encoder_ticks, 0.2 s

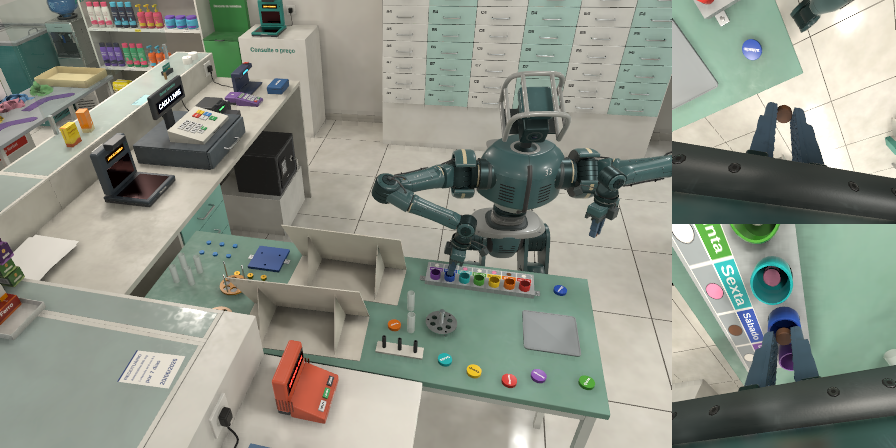R joints 108 61 -123 139 -97 83 -5, 288 -257 61, -4 -18 -98, 99 -15 -1, 16. L joints 135 57 -108 134 -59 89 -66, 293 199 241, 0 0 -100, -67 74 0, 16. Torso joints 424. Base. Camera 1723 -477 1335, -80 -10 -60, -9 99 -6
3277,2742,647,3627,939,2990,1993,16,3581,2701,815,3568,1374,3060,1303,16,424,0,0,2048

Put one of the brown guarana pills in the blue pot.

3271,2735,645,3624,932,2990,1999,14,3581,2700,815,3568,1374,3060,1303,14,424,0,0,2048
